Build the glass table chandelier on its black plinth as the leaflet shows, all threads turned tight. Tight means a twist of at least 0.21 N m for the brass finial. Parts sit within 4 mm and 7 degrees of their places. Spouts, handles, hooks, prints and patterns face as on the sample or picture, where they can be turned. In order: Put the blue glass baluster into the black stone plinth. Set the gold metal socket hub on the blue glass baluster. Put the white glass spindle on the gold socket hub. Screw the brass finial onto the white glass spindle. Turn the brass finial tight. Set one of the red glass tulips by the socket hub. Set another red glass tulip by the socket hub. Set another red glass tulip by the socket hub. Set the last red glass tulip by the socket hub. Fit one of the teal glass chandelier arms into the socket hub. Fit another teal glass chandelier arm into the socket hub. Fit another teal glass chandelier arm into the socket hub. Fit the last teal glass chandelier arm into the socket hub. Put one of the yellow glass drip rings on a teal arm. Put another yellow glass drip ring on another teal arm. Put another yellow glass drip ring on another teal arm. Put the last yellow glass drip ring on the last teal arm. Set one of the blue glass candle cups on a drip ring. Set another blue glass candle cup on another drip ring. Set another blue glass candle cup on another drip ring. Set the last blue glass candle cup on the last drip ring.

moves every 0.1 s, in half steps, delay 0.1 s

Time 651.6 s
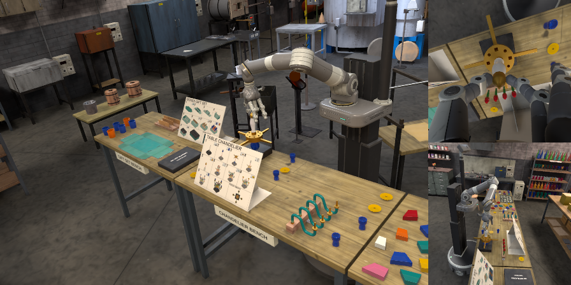C527 R525703726500600500542500409025t500474676i530602673m500523678r470597676e584611650

Rt500495500i500503499m500505500r500503498e496510494
Rt500495500i500511492m500505500r500515491
Ri500514490r500521487
Ri500511492r500521486
Ri500516487r500514490
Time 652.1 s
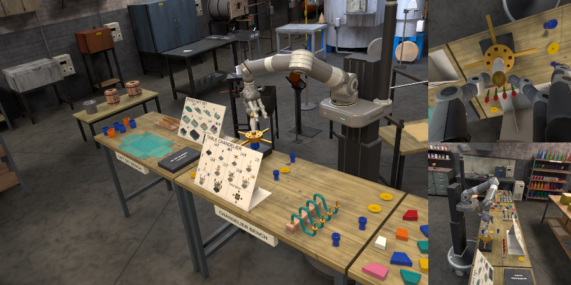C527 R525703725500600500542500409036t500469676i530611668m500528678r470613667e583613649

Ri500511491r500508493
hold
Rr500503498
Ri500504496
hold
Ri500503497
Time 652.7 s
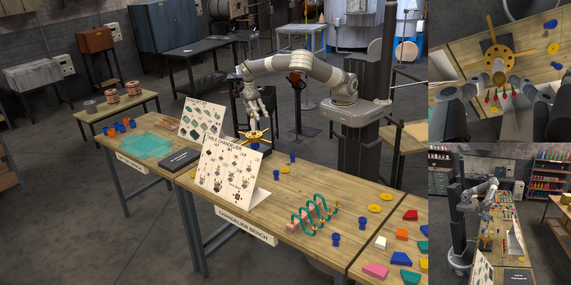C527 R525703726500600500542500409037t500468676i530622660m500528678r470624657e583613649

R500500500500498500500i500504496
R500502500500466500500i500503497
R502502502500418500500i500503497
R502498502500394500500
R500498502500388500500i500503497
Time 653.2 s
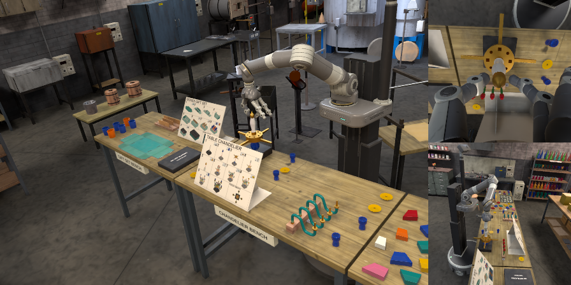C527 R525703726500600500582500443037t500468676i530620661m500528678r470624657e586604655

R500500500500386500500
R500500500500388500500
R500498500500388500500i500503497
R500498500500388502500
R500498500500388502500i500503497
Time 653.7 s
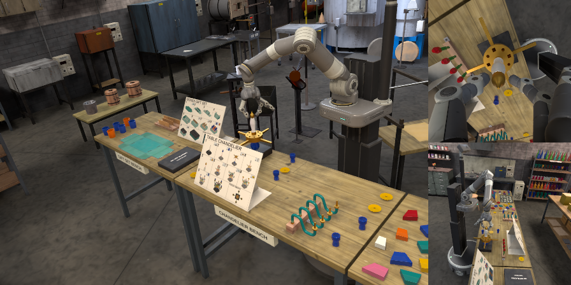C527 R525703726501600500593500538037t500468676i530619662m500528678r470624657e592593666

R500500500500388500500i500506494
R498500500500388500500
R498500500500388500500
R500498500500388500500
R500498500500388500500
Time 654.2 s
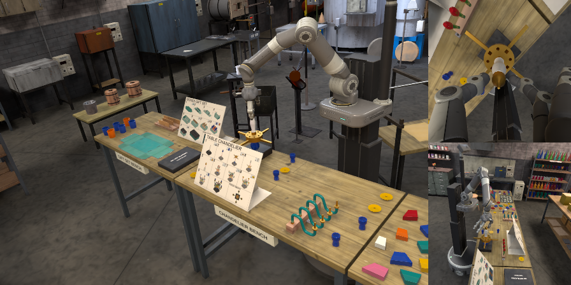C527 R525703726500600500508500600037t500468676i530619662m500528678r470624657e597584680

R500500500500390500500
R500500500500392500500
R500500500500394500500
R500500500500394500500
R500500500500394498500
